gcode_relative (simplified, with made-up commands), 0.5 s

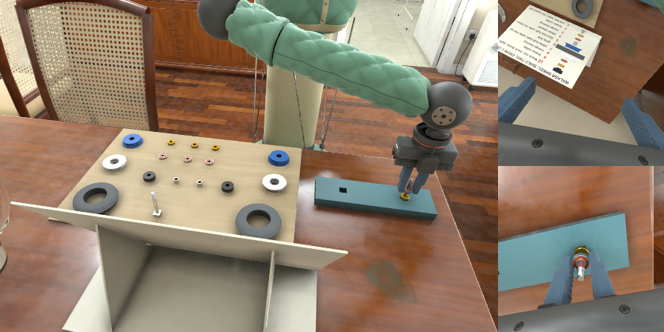R 832 204 58, 0 0 -100, 10 99 0, 21. L 934 76 512, 30 -33 -90, 5 94 -33, 110. Camera 1414 -126 578, -77 -5 -64, -7 100 1

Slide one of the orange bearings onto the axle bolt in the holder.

T1 G91 G1 X0.3 Y0.0 Z-11.6 A-0.2 B-0.3 C0.0 S36.6
